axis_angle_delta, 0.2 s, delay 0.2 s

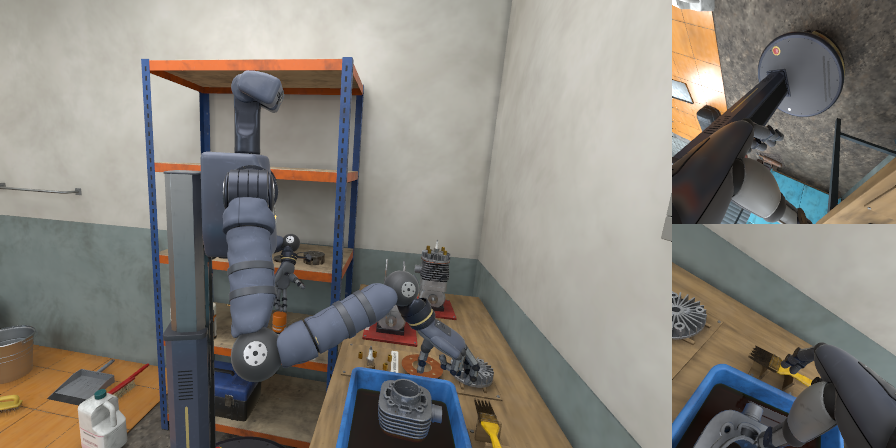R 496 -380 162, 5 8 -100, 90 -45 1, 84, tips 15 -1 125, 24 98 126, 6 98 126, -10 40 66, -21 39 59. L 199 150 119, 26 -88 -40, 57 -20 80, 96, tips 15 12 123, 21 -106 124, 4 -106 125, -13 -107 122, -28 -104 102. Base. Camera 116 -969 602, 20 96 -18, 98 -19 5

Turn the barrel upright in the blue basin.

right position: -6.7 3.6 -1.2; rotation: -0.74 0.49 -0.47 5.1; gripper: 8.6; thumb: 0.0 -0.3 0.0; index: 0.0 0.0 0.0; middle: 0.0 0.0 -0.1; ring: -0.1 0.0 0.1; little: 0.1 0.0 0.0
left position: 0.0 0.0 0.0
base: 0.0 0.0 0.0
